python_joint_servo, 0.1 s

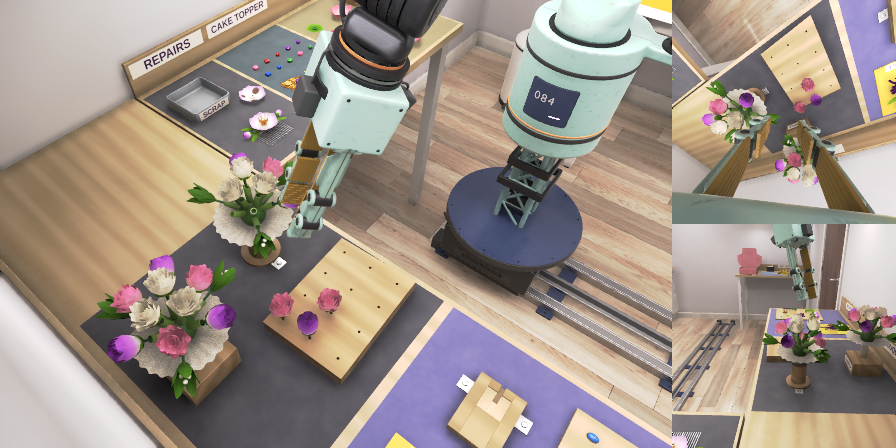R joints 0 42 79 -21 45 50, 1015 -90 261, 26 -26 -93, 62 79 -4, 53. Torso joints 150. Camera 1332 248 778, -49 -41 -77, -64 77 -1
arm.servo_j([0.003, 0.738, 1.373, -0.368, 0.792, 0.880])
arm.gripper.move(0.053)
torso.move(0.150)

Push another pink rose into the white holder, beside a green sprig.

arm.servo_j([-0.067, 0.790, 1.332, -0.526, 0.865, 1.188])
